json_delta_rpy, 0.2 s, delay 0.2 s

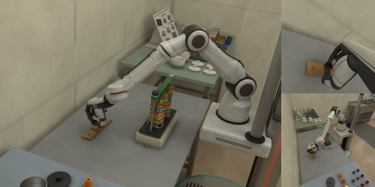R 706 269 793, 4 -3 -100, 89 -46 5, 11, tips 24 43 154, 25 88 156, 9 62 90, -14 58 81, -31 59 73. Base. Camera 60 1488 1688, 29 -84 -45, -93 -37 9

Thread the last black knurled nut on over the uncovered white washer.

{"arm": {"position": {"x": -24.2, "y": -27.9, "z": 39.8}, "rotation": {"roll": 0.0, "pitch": 0.1, "yaw": -6.2}, "grip": 0.00}}
